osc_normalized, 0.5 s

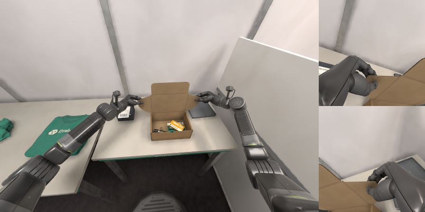R 603 -292 205, 23 88 -42, 97 -26 0, 0, tips 15 39 124, 23 52 124, 6 53 125, -10 40 63, -21 39 57. L 605 68 205, 23 -87 -43, -97 -26 0, 1, tips 15 -37 124, 23 -52 125, 6 -53 125, -10 -40 66, -22 -39 59. Base. Camera 81 -7 643, 73 -6 -68, -8 -100 0

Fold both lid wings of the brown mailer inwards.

[-0.048, 0.012, -0.005, 0.004, 0.003, -0.142, 1.00, -0.003, 0.007, 0.003, -0.001, -0.006, 0.002, 0.003, -0.014, 0.003, 0.001, 0.002, -0.027, -0.003, 0.003, -0.017, -0.051, -0.015, -0.003, 0.003, 0.002, 0.140, 1.00, 0.001, -0.035, -0.014, -0.003, 0.018, -0.008, -0.001, 0.020, -0.011, 0.000, 0.000, -0.025, 0.000, -0.004, -0.023, 0.000, 0.000, 0.000]
